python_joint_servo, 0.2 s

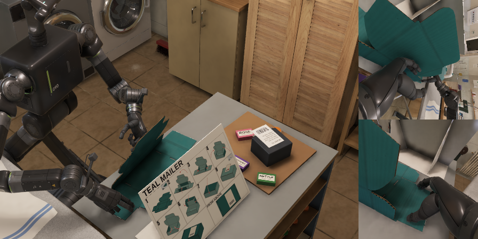R joints 34 60 -39 103 61 -47 40, 504 -267 879, 5 41 -91, 100 -1 5, 89, tips 16 -5 124, 24 99 125, 6 99 126, -10 41 66, -21 39 60. L joints 22 13 -32 116 43 -56 104, 434 -81 995, 1 -100 0, -82 0 57, 49, tips 15 -14 124, 24 -79 125, 6 -78 126, -10 -40 66, -21 -39 59. Torso joints 303. Base. Camera 1258 -1154 2279, -37 66 -66, 88 48 -1
right.servo_j([0.585, 1.039, -0.689, 1.800, 1.061, -0.813, 0.700])
right.gripper.move(0.089)
right.move_thumb(0.016, -0.005, 0.124)
right.move_index(0.024, 0.099, 0.125)
right.move_middle(0.006, 0.099, 0.126)
right.move_ring(-0.010, 0.041, 0.066)
right.move_little(-0.021, 0.039, 0.060)
left.servo_j([0.385, 0.220, -0.562, 2.019, 0.745, -0.983, 1.823])
left.gripper.move(0.049)
left.move_thumb(0.015, -0.014, 0.124)
left.move_index(0.024, -0.079, 0.125)
left.move_middle(0.006, -0.078, 0.126)
left.move_ring(-0.010, -0.040, 0.066)
left.move_little(-0.021, -0.039, 0.059)
torso.move(0.303)
base.move(0.000, 0.000, 0.000)

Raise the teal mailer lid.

right.servo_j([0.589, 1.024, -0.708, 1.771, 1.081, -0.835, 0.678])
right.gripper.move(0.092)
right.move_thumb(0.011, -0.005, 0.124)
right.move_index(0.025, 0.098, 0.126)
right.move_middle(0.001, 0.103, 0.127)
right.move_little(-0.021, 0.039, 0.059)
left.servo_j([0.537, 0.221, -0.583, 1.843, 0.883, -1.040, 1.911])
left.gripper.move(0.050)
left.move_middle(0.006, -0.080, 0.125)
torso.move(0.302)
